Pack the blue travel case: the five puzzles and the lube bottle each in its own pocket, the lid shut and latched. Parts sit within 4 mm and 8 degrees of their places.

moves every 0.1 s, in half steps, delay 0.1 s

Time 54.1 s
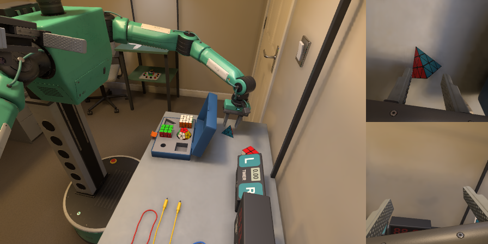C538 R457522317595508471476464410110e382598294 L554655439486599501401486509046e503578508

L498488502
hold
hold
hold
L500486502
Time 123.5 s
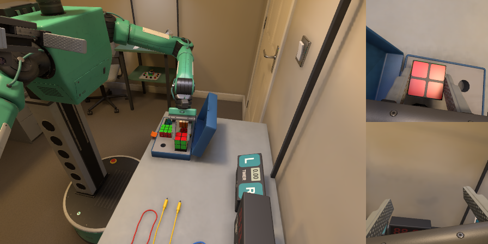C538 R457522317595508471476464410110e383598294 L496647406493585447401500513049e497592527

hold
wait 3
L500496502
hold
hold
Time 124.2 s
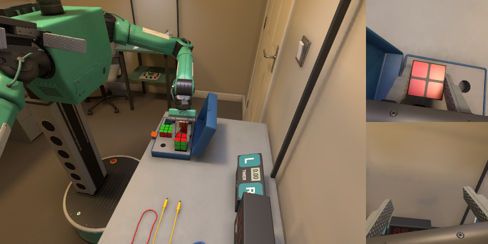C538 R457522317595508471476464410110e383598294 L496648406493585447401500513049e497593527

hold
L498500502500502500500
L498504502
L498506502
L498508502
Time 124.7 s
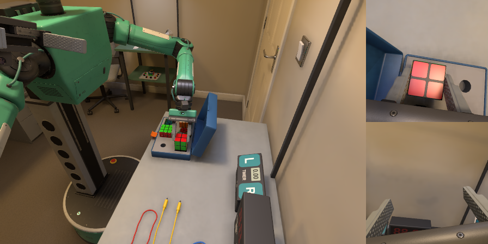C538 R457522317595508471476464410110e383598294 L496649406493585448401500514049e497593527

L498510502
L498510502
L498510502
L498510502
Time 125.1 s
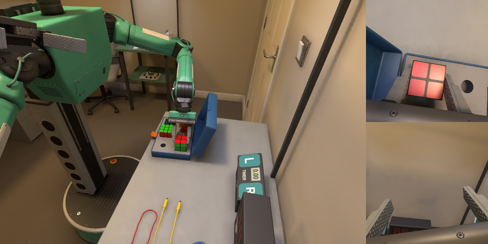C538 R457522317595508471476464410110e383598294 L496651406493585448401500514049e497594527

L498510502
L498508502
L498508502
L498510502
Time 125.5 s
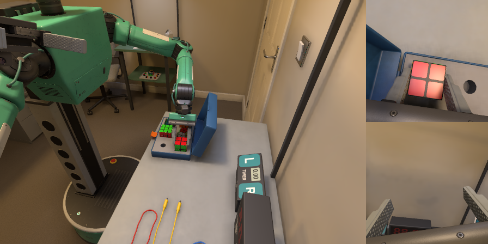C538 R457522317595508471476464410110e383598294 L496654406493585448401500514049e496595527

L498510502
L500510502
L500508502500500500514
hold
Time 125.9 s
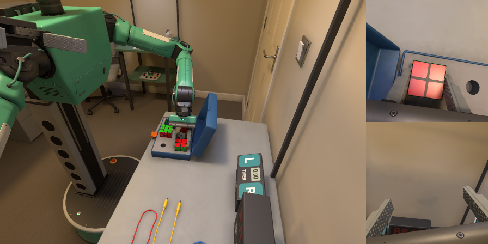C538 R457522317595508471476464410110e383598294 L496656406493585448401500514049e496597526

hold
hold
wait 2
L496486506
L497468508
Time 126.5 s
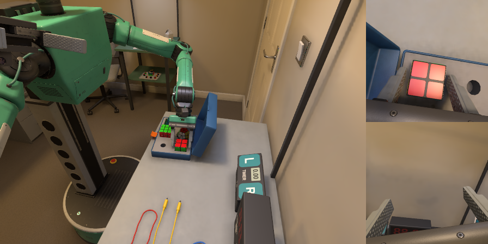C538 R457522317595508471476464410110e383598294 L496657406492585448401500514063e496597526

L495442514
L491420521500500500481
L494406529498498500500
L501406540498494500500e505448542
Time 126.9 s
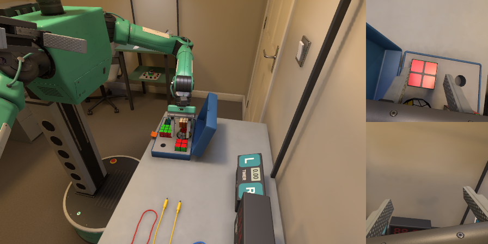C538 R457522317595508471476464410110e383598294 L495643409493585447401500514045e497592530

L518434557498484500500
L537470573496476500500
L543500589494470500500
L541512597494466500500
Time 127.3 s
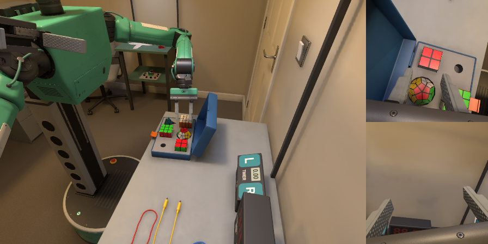C538 R457522317595508471476464410110e383598294 L499632420499584445400500503044e495584542

L529508602496464498500
L522496605496464498500e445486594
L522484605496466498500e442476590
L531478602498470500500e444472580
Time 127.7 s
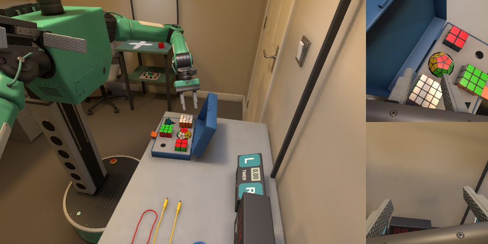C538 R457522317595508471476464410110e383598294 L507632444516581444404501474044e484583563

L547472593498474500500e449472566
L560476582498480500500e459472549
L567508563498486498500
L565542541498490498500
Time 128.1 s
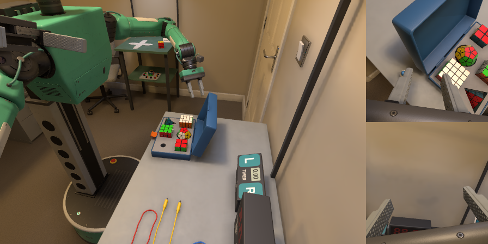C538 R457522318595508471476464410110e383598294 L518628463526580446410500457044e473577578

L548564521498494500500
L526568504
L512554497
L504532498
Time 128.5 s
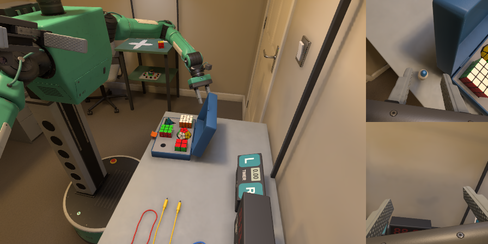C538 R457522318595508471476464410110e383598294 L527640467527580446411499454044e472581579

L500514500
hold
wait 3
L498498500
L498498498
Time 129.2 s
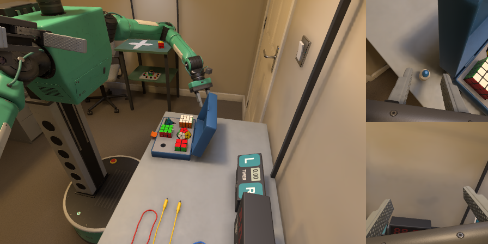C538 R457522318595508471476464410110e383598294 L528645467528580446411500454044e472583578

hold
hold
hold
L498508498500498500500
L500520496
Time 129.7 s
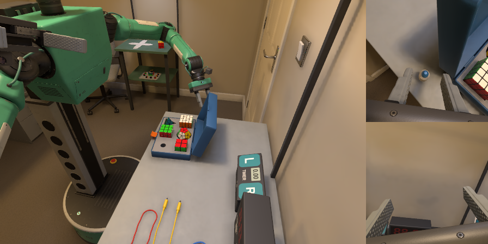C538 R457522318595508471476464410110e383598294 L528645466528580446411500454044e472583577

L503536492
L507548487
L507548487e514520477
L505540490502500500497
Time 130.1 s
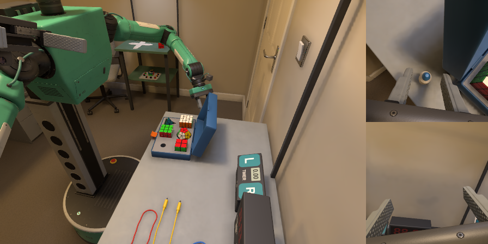C538 R457522318595508471476464410110e383598294 L529652464528580447412500453044e474587575

L504526494
L500516494500500500497
hold
L498500502500500500497
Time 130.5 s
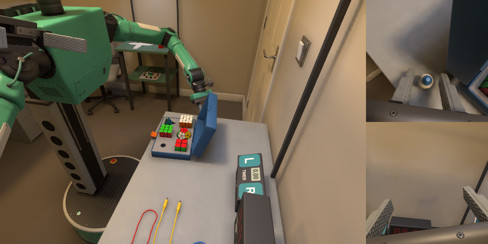C538 R457522318595508471476464410110e382598294 L530659462528580447412500453038e475589572

L498498502
L498498500500500498497
hold
L498498502500500500497
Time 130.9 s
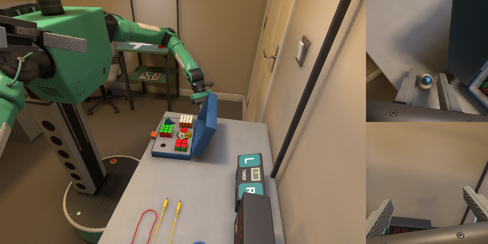C538 R457522318595508471476464410110e382598294 L530659462528580447412500453032e475590572

hold
L500498502500500500497
hold
L498498500500500500497
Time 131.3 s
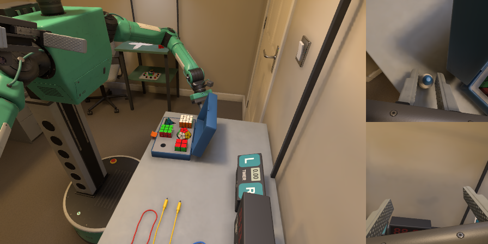C538 R457522318595508471476464410110e382598294 L530659462528580447412500453026e475590572

hold
L498498500500500500497
hold
L498498500500500500497
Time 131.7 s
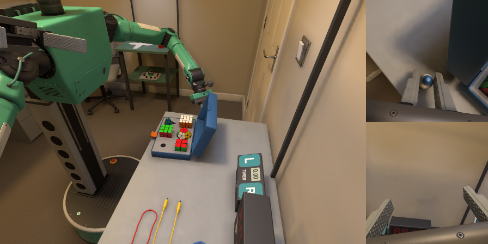C538 R457522318595508471476464410110e382598294 L530659462528580447412500453021e475590571

hold
hold
L498500502500500500497
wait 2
L496488504
L493472509500498500500
L479450518498494500500
L463434521498490500500
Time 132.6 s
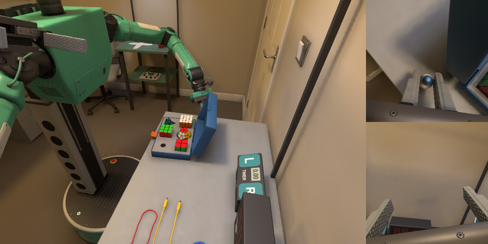C538 R457522318595508471476464410110e382598294 L529657463528580447412500453021e475589573

L445428518500488500500
L432430505500492502500
L422446480500504502500e497482510
L416462454500516500500e515494487
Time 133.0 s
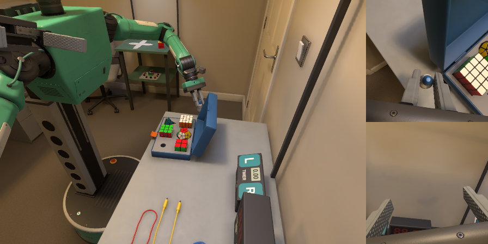C538 R457522318595508471475464410110e382598294 L518642466531580449415499447021e469584580

L417478434500526500500e528508472
L420488426498530500500e535518457
L426494421498528500500e540526447
L432496417500522498500e547530434
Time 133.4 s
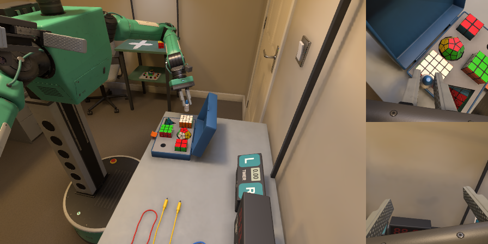C538 R457522317595508471475464410110e382598294 L501637453523580445408499461021e474584575

L437498412500514498500e550534422
L443498410500508500500
L449500409500500500500
L455502407500492500500
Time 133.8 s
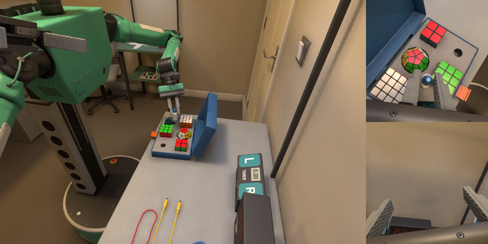C538 R457522317595508471475464410110e383598294 L488636434517580442404500472021e484592558

L459510407500488500500e530552386
L466520412500486500500e520548390
L473536434500490500500e504546417
L481546459498494500500e490542451
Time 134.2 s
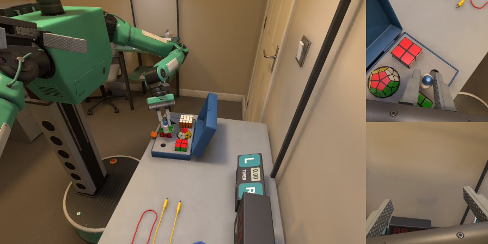C538 R457522317595508471475464410110e382598294 L480639414521580444406500465021e491603534

L491542483498496500500e488530479
L496528496
L498514502
hold
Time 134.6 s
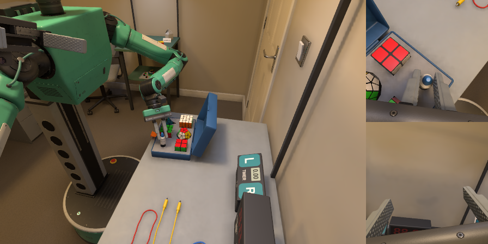C538 R457522317595508471476464410110e382598294 L477648408523580444408500462021e489609528

hold
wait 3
L500498504
hold
hold
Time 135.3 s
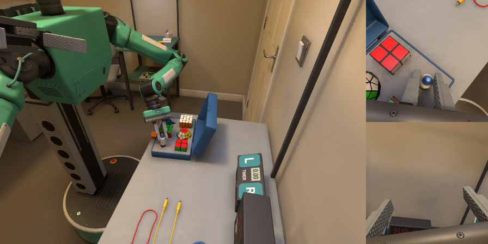C538 R457522317595508471476464410110e382598294 L477648408523580444407500462021e489610528

hold
L498500502
L496504502502500500500
L496506502
L496508502
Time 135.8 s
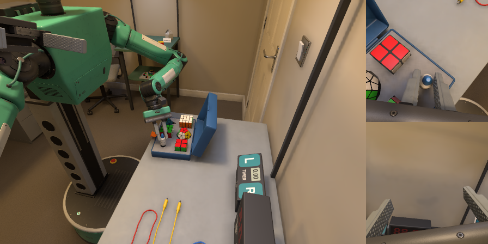C538 R457522317595508471476464410110e382598294 L477649408523580445407500462021e489610528

L498510502
L498510502
L498510502
L498510502
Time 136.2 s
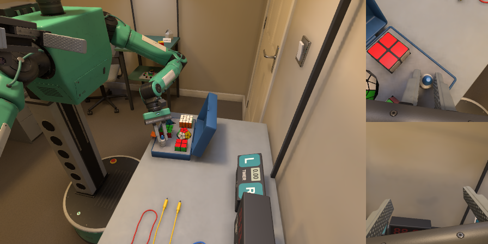C538 R457522317595508471476464410110e382598294 L477651408522580445407500462021e488611528

L500510502
L500510502
L498510502
L498510502
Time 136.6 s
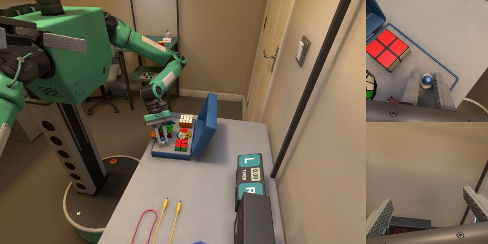C538 R457522317595508471476464410110e382598294 L477654408523581445407500462021e487612528

L498510502
L498510502
L498508502500500500516
hold
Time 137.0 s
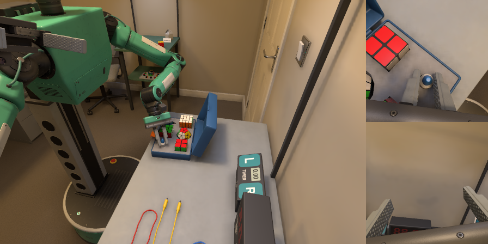C538 R457522317595508471476464410110e382598294 L477657408522581445407500462021e486613528

hold
hold
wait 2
R503506510502498504460 L498486506
R509516517505498510460 L497468512
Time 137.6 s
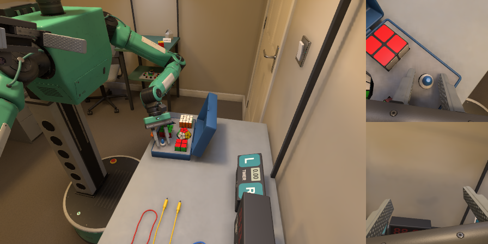C538 R457522317595508471476464410110e382598294 L477657409522581445407500462037e486614528

R520532531509496515460 L497442520502502500500e521462509
R531546542514492523460 L504422526506506500531
R538562549516490529460 L526412524514512501500
R536572554516490531460 L550414520520516501500
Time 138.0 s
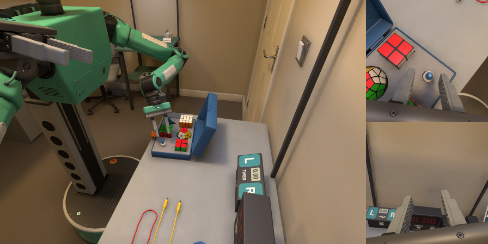C538 R463531324594524476484469406034e381593292 L478643413521582447406501465049e490606530

R534582558516490533476 L566418519526520500500
R534590560514490533500e520492497 L572422521530522500500
R530594558512488531500e529508506 L576426521530522498500
R528596558510488531500e537520509 L578432520530522498500
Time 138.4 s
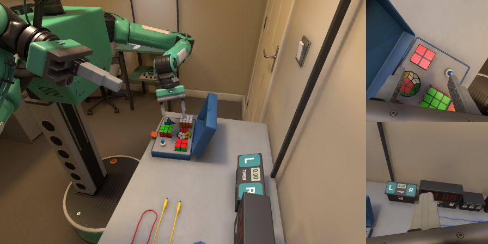C538 R471550336587548487497478403000e383588290 L492626416514591462402507480068e499587529

R526598556508490529500 L580438520532522496500
R524598554508490527500 L582444520532522494500
R522598553508490527500 L584452520531520492500
R520598551508490525500 L582460520529520490500
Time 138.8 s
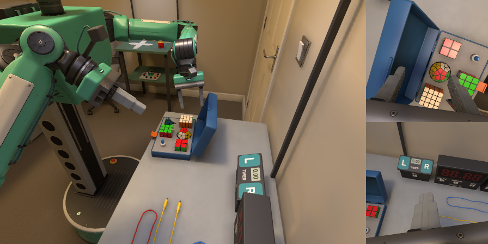C538 R476569346577564495507484402000e390593293 L508615420512597479401512496068e503571523

R518598549506490524500 L574480519525518490500
R516598549504490524500 L561502516520514493500
R516600549504490524500 L537516509512508495500
R515600547504492522500 L516522505
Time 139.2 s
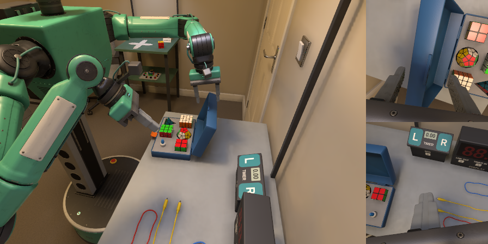C538 R481593357562579505518492402000e396602298 L525611423517599497402517513068e504563517

R511600545503492520500e514552533 L502514502
R511598543503492520500
R511590537501492518500
R508576531501492514500
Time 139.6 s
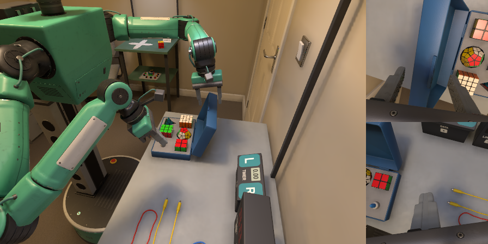C538 R484615366548587510525498403000e399612304 L526614424517598498403518514068e504564517

R504554524501494510500
R501532514500498506500
R500512506
hold
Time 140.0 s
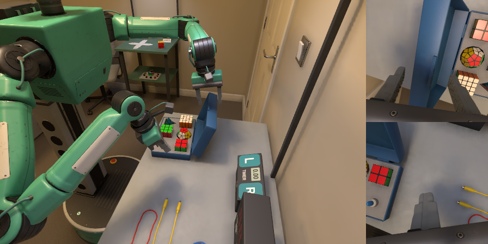C538 R485625370542590512528500404000e400617308 L526614423518598497403518514068e504564517

hold
hold
R498498502
hold
R496496504
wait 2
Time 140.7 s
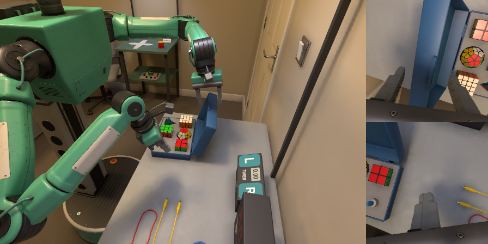C538 R485626370542590512528500404000e400617308 L526614423518598497403518514068e504564517

hold
R496502498500500502500 L504522500
R492504499 L508546499
L506554500500500498500
L500546502
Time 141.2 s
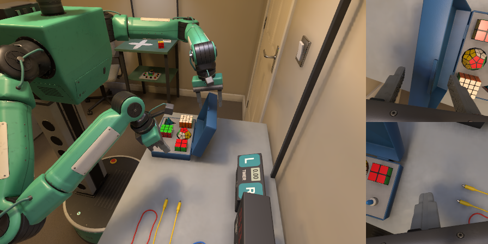C538 R484626370541590512528500404000e400617308 L527617423517598497403518514068e504566516

R498498502 L480520505497500492500
L459492509497500488500
L439476510497500482500
L423478512499500480500
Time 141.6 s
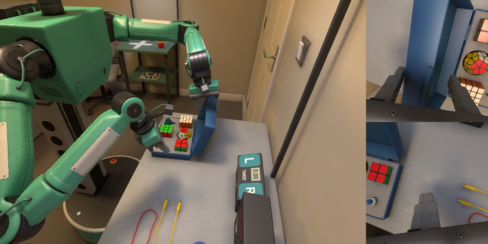C538 R484627370541590512528500404000e399617307 L524624424523597496404523513068e504569518

L413488514498500476500
L407496515496500474500
L405508515496500474500
R498498502 L407518515496500476500
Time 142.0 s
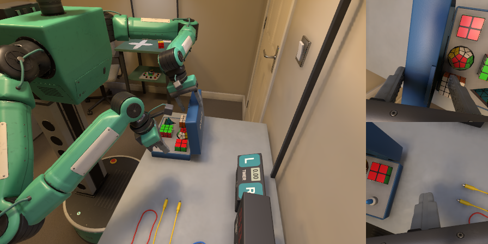C538 R484627370541590512528500404000e399617307 L506621426540592494409540513068e504567520

L415538512496500476500
L425552512496498474500e502516448
L435562511496498474500e503486426
R498498500 L444566508498500474500e501472408
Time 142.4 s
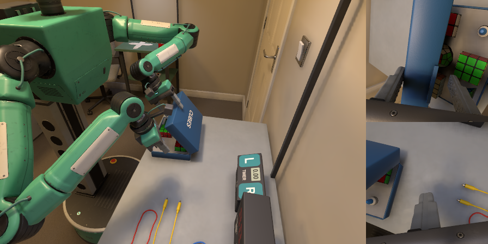C538 R484627370541590512528500404000e399617307 L488628429556582492419557511068e504571511

L456566507498500476500e497478404
L466564506496500478500e491488406
L472554506496500478500e483500407
L474542506498500476500e481508411
